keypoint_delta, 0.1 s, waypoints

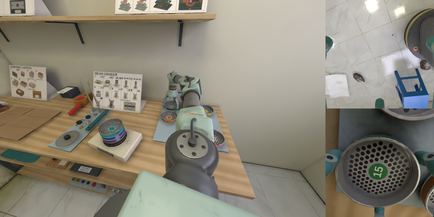R 75 520 749, 0 100 0, -43 0 -90, 113, tips 0 -68 147, 55 31 147, -55 31 147. L -421 339 -485, 0 100 -1, 4 1 100, 142, tips 0 82 147, 71 -41 147, -71 -41 147. Base. Head -70 37. Camera 553, 0 60 80, 100 0 0

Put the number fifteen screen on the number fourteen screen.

R500484500492501487507501513t500511502i482490501m517492501 L500500500503499500498501500 B500500500 E501500
